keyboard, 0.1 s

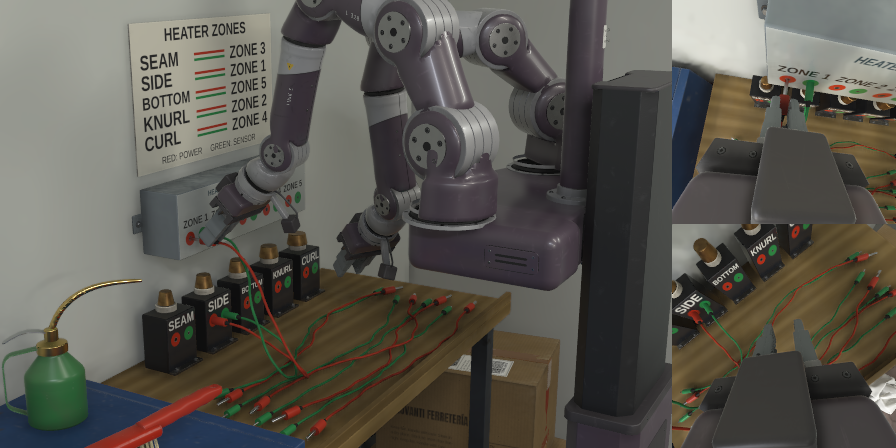R 21 526 1656, -36 71 61, 86 0 51, 28. L -215 440 1565, -59 73 35, 51 0 86, 13. Base. Camera 680, 0 26 97, 100 1 0

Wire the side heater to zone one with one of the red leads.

L> a6 f1 w3 x13
